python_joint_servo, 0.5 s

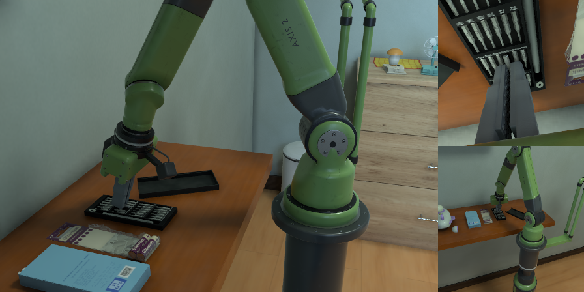R joints -16 21 131 -28 15 37, 354 80 11, 30 -1 -95, 4 100 0, 3. Camera -24 702 431, 26 -88 -39, -96 -28 -1
arm.servo_j([-0.283, 0.360, 2.281, -0.482, 0.268, 0.643])
arm.gripper.move(0.003)

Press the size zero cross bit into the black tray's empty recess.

arm.servo_j([-0.283, 0.366, 2.283, -0.495, 0.260, 0.660])
arm.gripper.move(0.000)
